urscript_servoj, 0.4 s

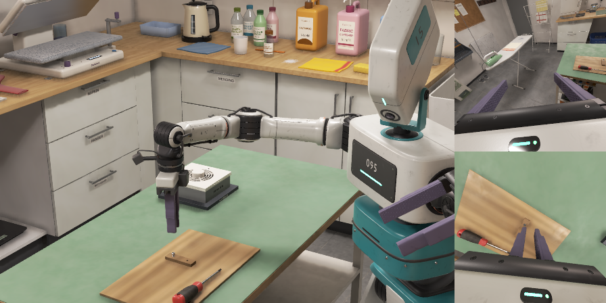R joints 91 36 -80 66 -94 100 59, 577 -277 100, -1 0 -100, -49 -87 0, 22. L joints 0 82 65 100 -78 94 -11, 402 492 425, 85 -26 -46, -34 -94 -9, 128. Torso joints 335. Base. Camera 1040 1417 993, -32 -88 -36, -94 35 -1
servoj([1.5858, 0.6284, -1.3900, 1.1550, -1.6344, 1.7539, 1.0355]) # right
rq_move(211) # right
servoj([0.0054, 1.4261, 1.1331, 1.7393, -1.3643, 1.6346, -0.1874]) # left
rq_move(0) # left
set_torso([0.335])
set_base([0.000, 0.000, 0.0000])

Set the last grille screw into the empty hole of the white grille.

servoj([1.5152, 0.5915, -1.4101, 1.1402, -1.6640, 1.6661, 0.9337]) # right
servoj([0.0058, 1.4250, 1.1334, 1.7397, -1.3640, 1.6350, -0.1881]) # left
set_base([0.000, 0.000, -0.0002])
